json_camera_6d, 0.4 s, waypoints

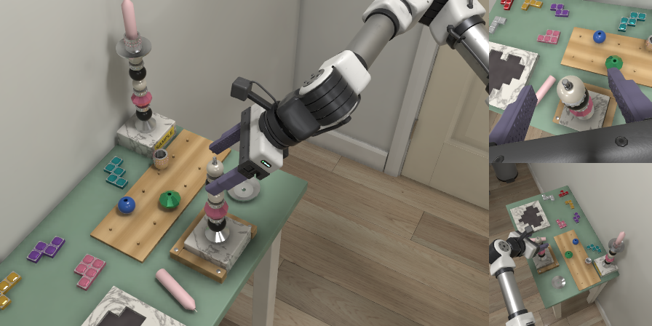R -44 6 993, -72 44 53, 3 -75 66, 76. Camera 977, 1 -66 -75
{"arm": {"position": [-0.044, 0.006, 0.993], "rotation": [-0.693, -0.491, -0.528, 0.030, -0.751, 0.659], "gripper": 0.076}}

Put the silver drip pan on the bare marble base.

{"arm": {"position": [-0.035, -0.001, 0.985], "rotation": [-0.693, -0.491, -0.528, 0.030, -0.752, 0.659], "gripper": 0.076}}
